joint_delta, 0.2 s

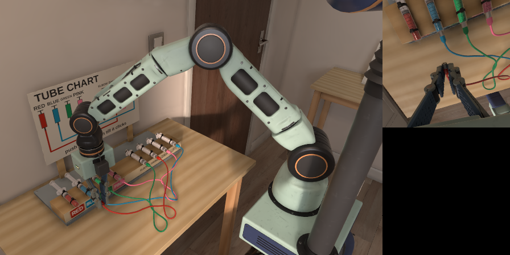R joints -27 42 12 87 -11 52 48, 479 323 111, -1 -1 -100, -8 -100 1, 10. Torso joints 363. Base. Camera -118 660 781, 53 -66 -53, -76 -64 4

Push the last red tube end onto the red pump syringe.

R486573505396487527469490
